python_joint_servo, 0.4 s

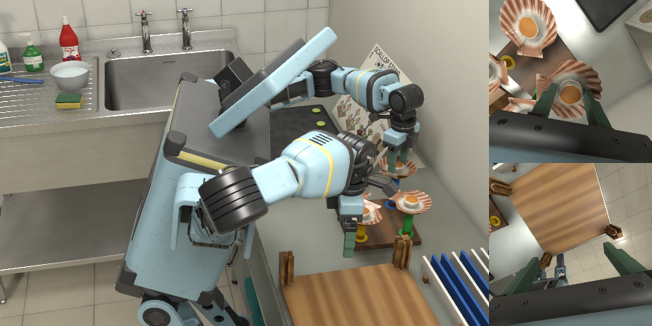R joints 12 134 32 124 137 -80 46, 333 -274 1190, 0 0 -100, 0 -100 0, 110. L joints 115 34 -84 88 94 -99 12, 538 182 1065, 0 -1 -100, 68 73 0, 48. Torso joints 457. Base. Camera 154 -1362 2092, -3 83 -55, 100 2 -1
right.servo_j([0.217, 2.344, 0.551, 2.169, 2.383, -1.391, 0.799])
right.gripper.move(0.110)
left.servo_j([2.014, 0.593, -1.463, 1.536, 1.640, -1.722, 0.202])
left.gripper.move(0.048)
torso.move(0.457)
base.move(0.000, 0.000, 0.000)

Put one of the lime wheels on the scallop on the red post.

left.servo_j([2.022, 0.588, -1.458, 1.528, 1.646, -1.732, 0.201])
